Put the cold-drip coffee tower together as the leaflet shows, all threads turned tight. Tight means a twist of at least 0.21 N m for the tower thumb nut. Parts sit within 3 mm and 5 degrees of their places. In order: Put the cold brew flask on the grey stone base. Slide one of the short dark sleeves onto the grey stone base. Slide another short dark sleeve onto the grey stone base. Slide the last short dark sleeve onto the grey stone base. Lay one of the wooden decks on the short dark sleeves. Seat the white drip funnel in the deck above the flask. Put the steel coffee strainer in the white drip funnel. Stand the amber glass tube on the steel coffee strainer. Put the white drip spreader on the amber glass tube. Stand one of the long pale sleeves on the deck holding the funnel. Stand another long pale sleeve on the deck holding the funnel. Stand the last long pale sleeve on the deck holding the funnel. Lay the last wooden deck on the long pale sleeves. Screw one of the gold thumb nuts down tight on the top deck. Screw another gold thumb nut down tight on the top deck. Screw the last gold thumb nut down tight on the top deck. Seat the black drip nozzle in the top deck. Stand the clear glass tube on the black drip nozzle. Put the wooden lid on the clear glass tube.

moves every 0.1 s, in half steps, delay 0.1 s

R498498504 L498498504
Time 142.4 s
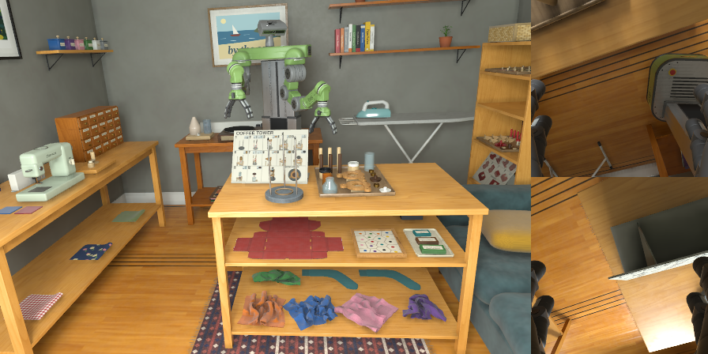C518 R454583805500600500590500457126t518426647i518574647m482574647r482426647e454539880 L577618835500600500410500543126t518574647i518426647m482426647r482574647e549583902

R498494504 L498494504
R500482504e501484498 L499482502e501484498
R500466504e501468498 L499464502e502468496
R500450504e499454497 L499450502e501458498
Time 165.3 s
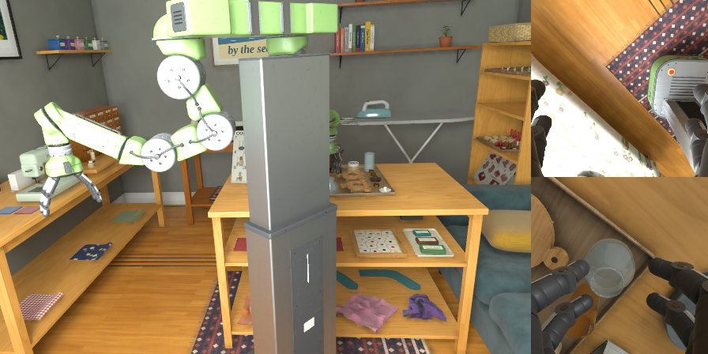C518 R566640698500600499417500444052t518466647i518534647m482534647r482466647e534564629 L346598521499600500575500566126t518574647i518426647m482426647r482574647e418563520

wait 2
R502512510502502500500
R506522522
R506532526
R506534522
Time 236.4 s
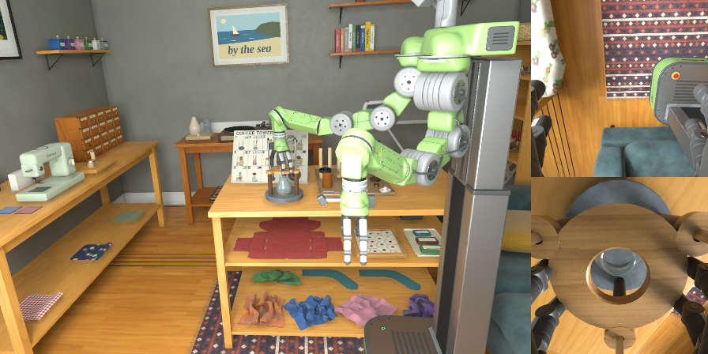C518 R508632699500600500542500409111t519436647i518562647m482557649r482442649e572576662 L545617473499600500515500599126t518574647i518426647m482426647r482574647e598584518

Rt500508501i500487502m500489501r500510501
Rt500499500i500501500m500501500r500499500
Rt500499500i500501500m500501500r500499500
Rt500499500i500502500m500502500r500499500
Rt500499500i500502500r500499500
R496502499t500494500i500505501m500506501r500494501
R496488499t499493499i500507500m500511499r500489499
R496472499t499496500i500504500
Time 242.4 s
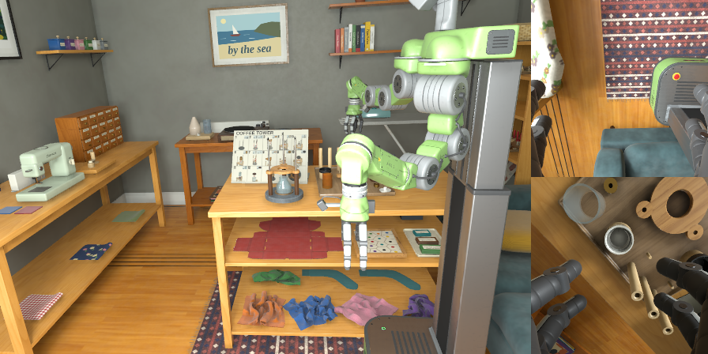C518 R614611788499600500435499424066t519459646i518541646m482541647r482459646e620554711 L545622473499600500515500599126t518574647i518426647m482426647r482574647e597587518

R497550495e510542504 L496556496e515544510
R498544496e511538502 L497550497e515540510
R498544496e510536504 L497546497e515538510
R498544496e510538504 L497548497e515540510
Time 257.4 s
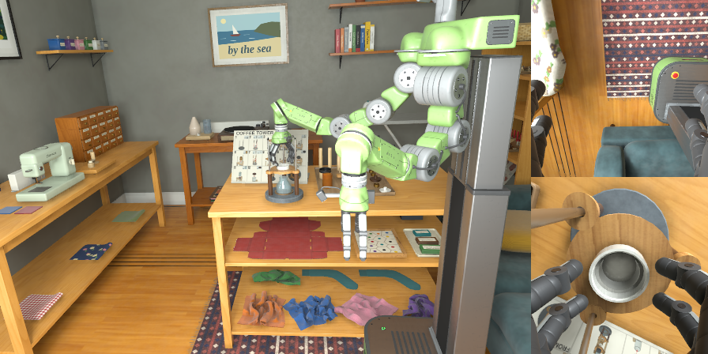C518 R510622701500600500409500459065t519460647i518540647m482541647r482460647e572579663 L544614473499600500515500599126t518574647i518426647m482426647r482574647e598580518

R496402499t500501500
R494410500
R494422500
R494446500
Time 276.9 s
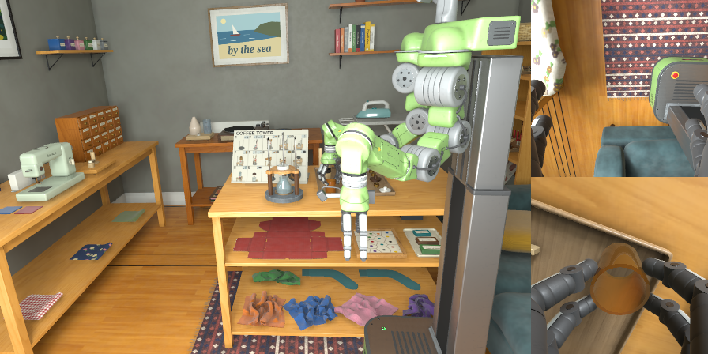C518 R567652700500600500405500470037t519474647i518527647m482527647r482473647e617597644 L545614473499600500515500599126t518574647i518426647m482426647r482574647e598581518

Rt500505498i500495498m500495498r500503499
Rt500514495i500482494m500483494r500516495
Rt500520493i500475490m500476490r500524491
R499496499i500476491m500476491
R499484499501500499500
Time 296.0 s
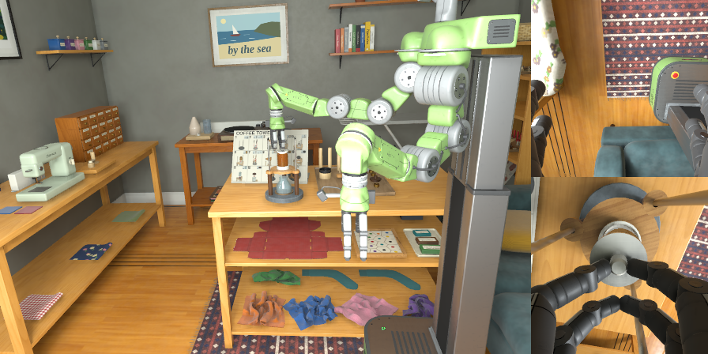C518 R505607700500600500516500401011t519486646i518513646m482506643r482494643e569558663 L545614473499600500515500599126t518574647i518426647m482426647r482574647e598581518

R496514499i501489496
R494514500i501489495
R494514500i502488495
R496512499t500508497i502488495m500495498
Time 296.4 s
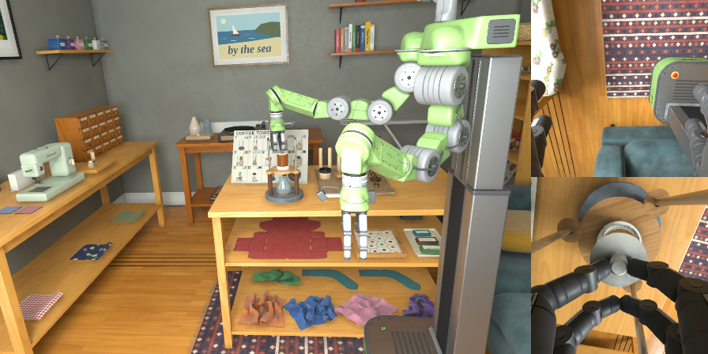C518 R505609700500600500516500401011t519486646i518513646m482506643r482494643e569559663 L545614473499600500515500599126t518574647i518426647m482426647r482574647e598581518

Rt500510496i502485494m500492496r500508496
Rt500512495i502482493m500489495r500511495
Rt500514494i502479491m500486493r500514493
R494504500500500500500t500516493i502477489m500485492r500516492
Ri502477489m500484492
Rt500517493i502477489
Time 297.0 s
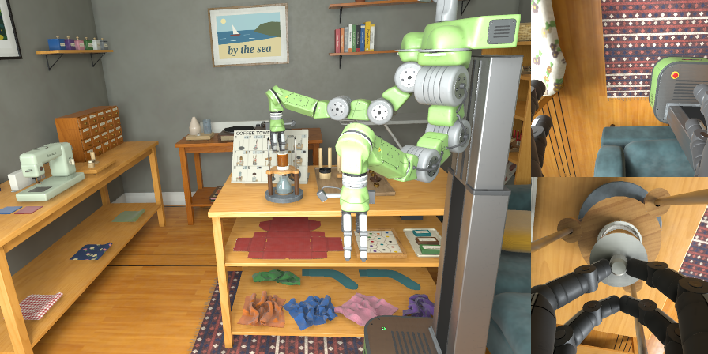C518 R505610700500600500516500401010t519487646i518513646m482505643r482495643e569559663 L545614473499600500515500599126t518574647i518426647m482426647r482574647e598581518

Ri502477489
Ri502477489
R496502499i502477489
Ri502477489
Rm500486492r500515492
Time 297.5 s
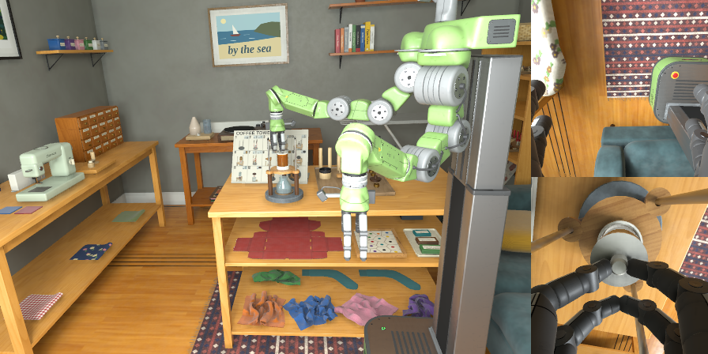C518 R505609700500600500516500401010t519487646i518513646m482505643r482494643e569560663 L545614473499600500515500599126t518574647i518426647m482426647r482574647e598581518

hold
R494504500t500511495i500484493m500492495r500509495
R496508499t500503499i500496499m500500499r500500499
R496512499499500499500t500499500i500501500m500503500r500497500
Rt500498500i500501500m500504500r500496500
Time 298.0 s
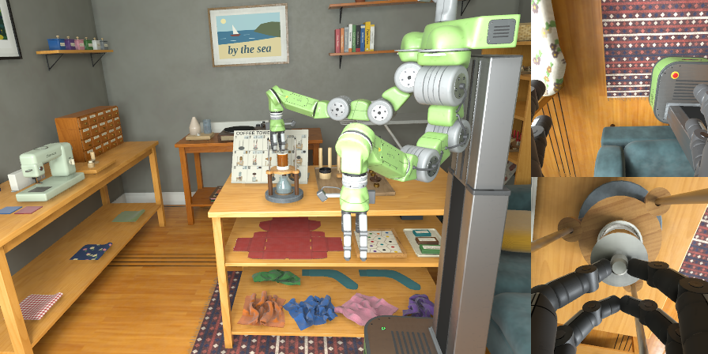C518 R505609700500600500516500401011t519487646i518514646m482507643r482494643e569560663 L545614473499600500515500599126t518574647i518426647m482426647r482574647e598581518

Rt500498500i500502500m500504500r500496500
Rt500497500i500503500r500496500
R497506500t500492501i500508501m500509502r500491502
R497490500t500487501i500513501m500513503r500487503
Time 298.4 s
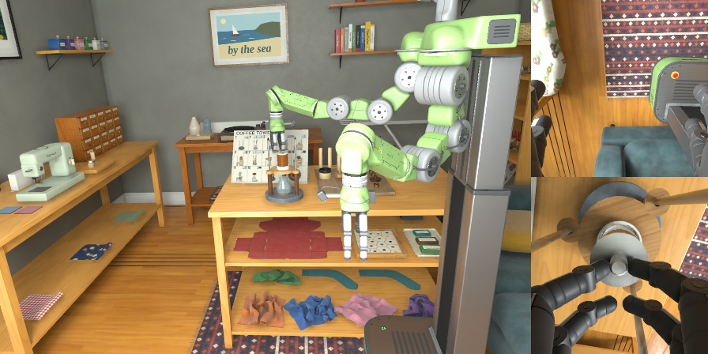C518 R505610700500600500516500401014t518485645i518515645m482511643r482489643e569559663 L545614473499600500515500599126t518574647i518426647m482426647r482574647e598581518

R497464500t500486501i500514501m500513503r500488503
R506428500t500494500i500507500m500509502r500491502
R524410503t500501500i500501500
R553420515i500497500
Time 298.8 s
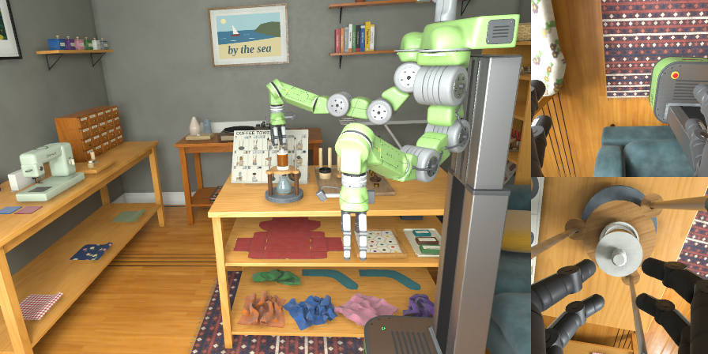C518 R507599700500600500516500401040t518472646i518528646m482524646r482476646e569555663 L544614473499600500515500599126t518574647i518426647m482426647r482574647e598581518

R577444531
R587476553
R588500570498490496500
R583520579501470490500
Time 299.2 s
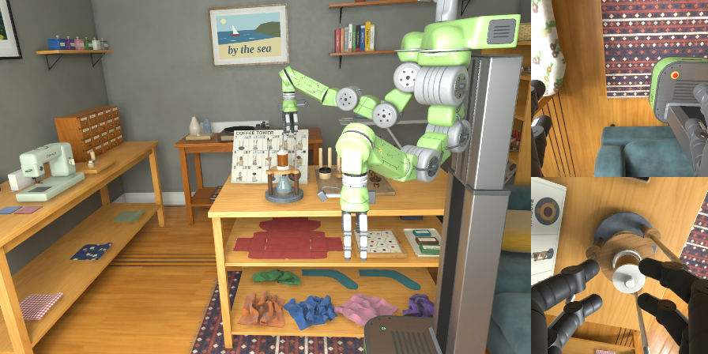C518 R523589708499600500516500401034t518475647i518525646m482525646r482475647e579550664 L545614473499600500515500599126t518574647i518426647m482426647r482574647e598581518

R577528582503450487500e541498529
R573532583506438487500e536508529
R572534585508432485500e536516526
R572534585509426487500
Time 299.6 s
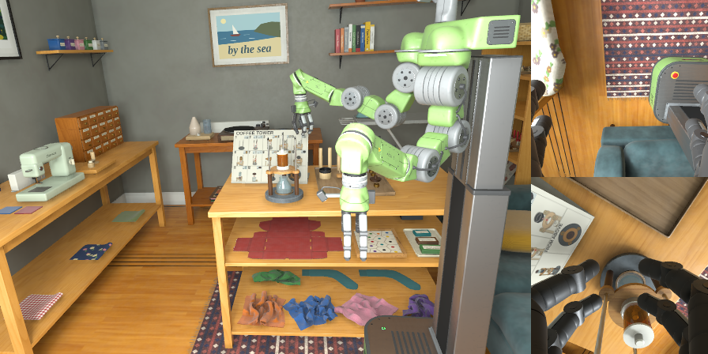C518 R539594725506600503550500413034t518475647i518525646m482525646r482475647e586551670 L544614473499600500515500599126t518574647i518426647m482426647r482574647e597581518

R572534585512424487500
R573536583515420489500
R573538581518420492500
R574540579517420493500
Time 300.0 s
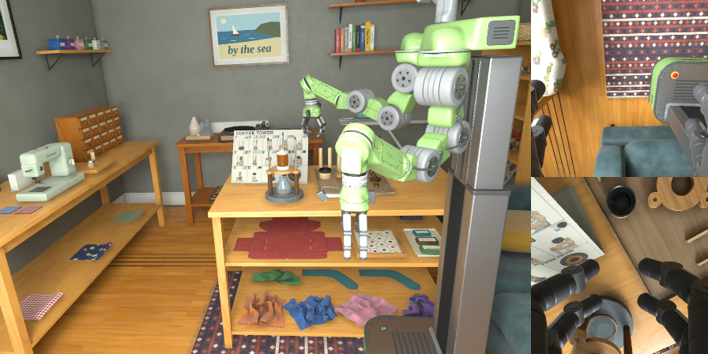C518 R555601743509598516588499452034t518475647i518525646m482525646r482475647e593554674 L545614473499600500515500599126t518574647i518426647m482426647r482574647e597581518

R574538579517422496500
R576538580518424497500
R577542579518428500500
R580544576516432503500
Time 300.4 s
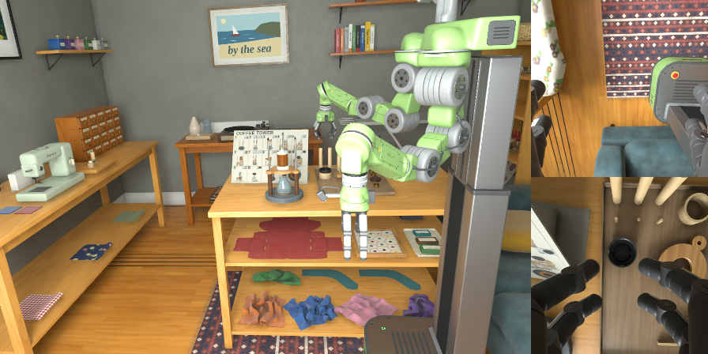C518 R571609760499596529600499505034t518475647i518525646m482525646r482475647e604562674 L545614473499600500515500599126t518574647i518426647m482426647r482574647e597581518

R581546574514440505500
R579546573510458504500
R576550570506476502500
R571554565504488501500
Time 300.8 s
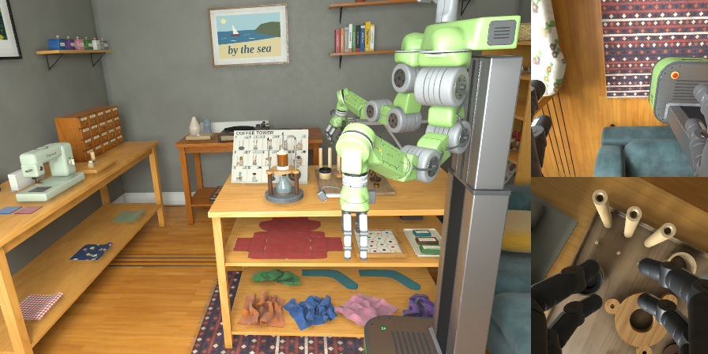C518 R587618775486593533591500541034t518475647i518525646m482525646r482475647e614567679 L545614473499600500515500599126t518574647i518426647m482426647r482574647e597581518

R557556556
R535554542
R517546526
R502528510
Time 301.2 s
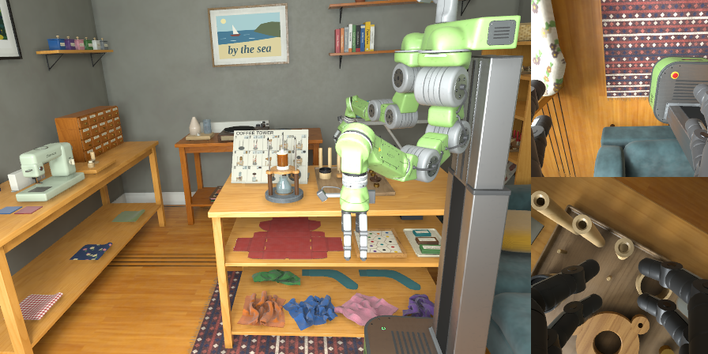C518 R598629786484593533590500544034t518475647i518525646m482525646r482475647e619568688 L545614473499600500515500599126t518574647i518426647m482426647r482574647e597581518

hold
R496500499501502501500
R497500497
R497508500
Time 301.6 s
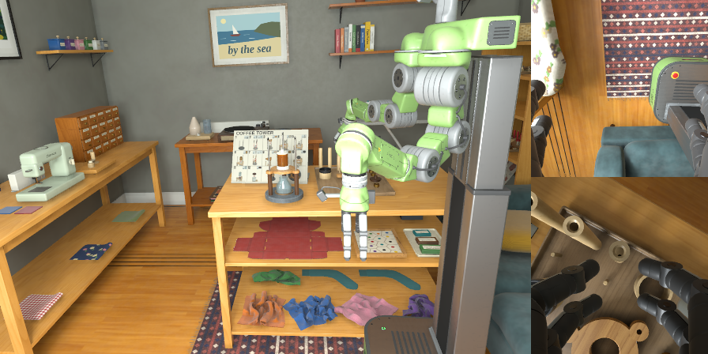C518 R598631787484593534590500544034t518475647i518525646m482525646r482475647e619568689 L544614473499600500515500599126t518574647i518426647m482426647r482574647e597581518

R493524507
R491538513
R490542515
R491536510
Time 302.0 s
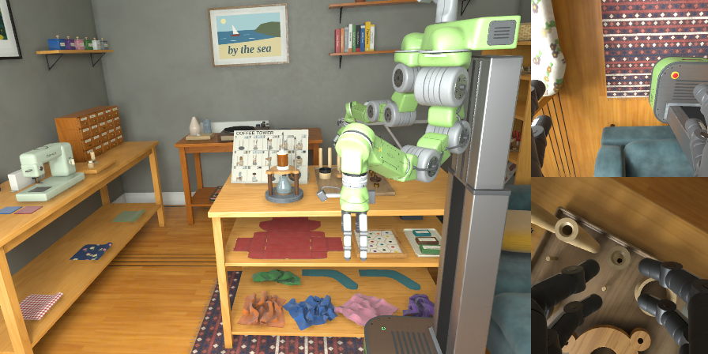C518 R597636789484593534590500543034t518475647i518525646m482525646r482475647e619569691 L545614473499600500515500599126t518574647i518426647m482426647r482574647e597581518

R493520505
hold
hold
Re510514498
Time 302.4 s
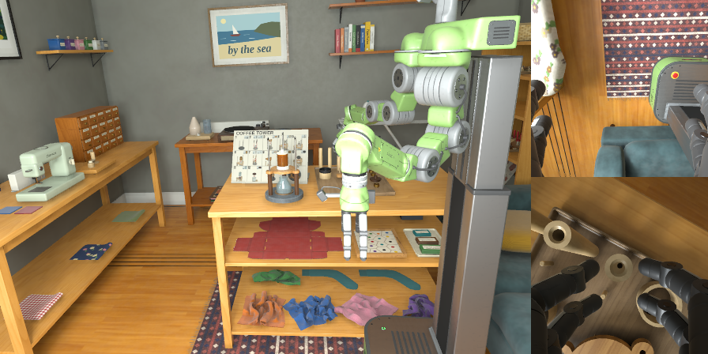C518 R596639790484593534590500543034t518475647i518525646m482525646r482475647e618569694 L545614473499600500515500599126t518574647i518426647m482426647r482574647e597581518

hold
hold
hold
Rt500504500i500496500m500497500r500504500
Rt500509500i500491500m500491500r500509500
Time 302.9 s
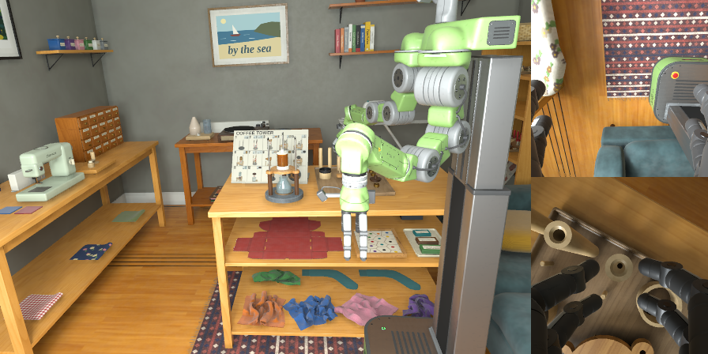C518 R596639791484593534590500543034t518475647i518525646m482525646r482475647e618570693 L545614473499600500515500599126t518574647i518426647m482426647r482574647e597581518

Rt500512500i500488500m500489500r500512500
Rt500510500i500489500m500489500r500511500
Rt500504498i500494498m500495498r500506498
Rt500508496i500487494m500490495r500511495
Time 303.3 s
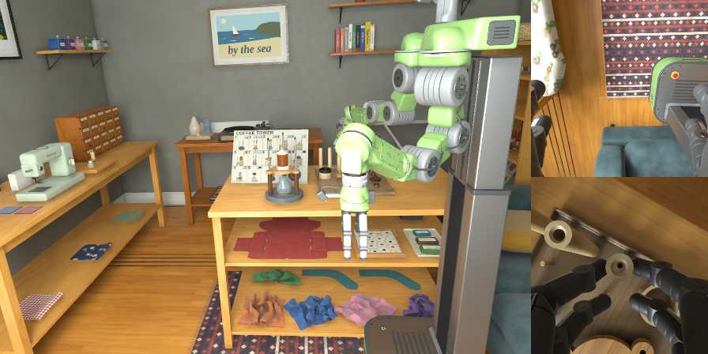C518 R596639790484593534590500543017t518485647i518517647m482515647r482485647e618570693 L545614473499600500515500599126t518574647i518426647m482426647r482574647e597581518

Rt500513494i500479490m500484492r500516492
R499500499t500514494r500515493
R499496499t500516494i500479491m500489496r500511495
R499482499
